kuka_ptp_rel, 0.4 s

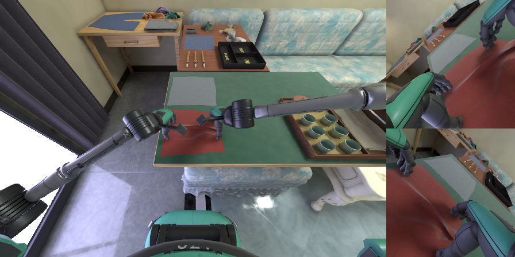R joints 112 44 -123 121 -139 56 -91, 492 -93 779, 1 0 -100, 99 17 1, 84, tips 15 -3 124, 21 96 125, 4 96 125, -13 97 121, -28 95 107. L joints 36 41 -46 126 16 -77 49, 486 94 780, 11 -3 -99, -98 17 -12, 65, tips 15 -6 124, 21 -86 126, 4 -86 125, -12 -87 122, -27 -89 109. Torso joints 181. Base. Head 0 42. Camera 169 0 1215, 59 0 -81, 0 -100 0

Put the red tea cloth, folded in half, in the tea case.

R: GRIP(83.4)
L: PTP_REL {A1 1.14, A2 -1.04, A3 0.18, A4 -2.18, A5 0.70, A6 0.58, A7 -1.04}
L: GRIP(63.8)
